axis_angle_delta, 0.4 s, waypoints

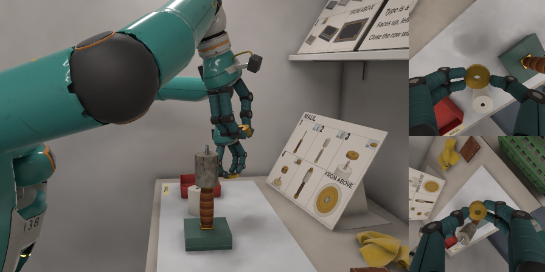R 554 -63 1125, 35 12 -93, -61 -72 -32, 21, tips 0 -19 145, 12 18 146, -12 18 146. L 588 224 938, 12 -12 -99, -65 -76 1, 35, tips 0 28 130, 12 -24 131, -12 -24 131. Base. Camera 414 -742 1247, 10 97 -20, 99 -10 0

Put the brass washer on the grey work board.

right position: -0.1 0.0 0.0; rotation: 0.08 1.00 0.02 0.5; gripper: 0.6; thumb: 0.0 2.1 -0.9; index: 0.0 -1.7 -0.6; middle: 0.0 -1.5 -0.6
left position: 0.5 0.9 -8.9; rotation: 0.69 0.72 0.11 7.6; gripper: 2.0; thumb: 0.0 -0.6 -0.2; index: 0.0 0.4 -0.2; middle: 0.0 0.5 -0.2
base: 0.0 0.0 0.0
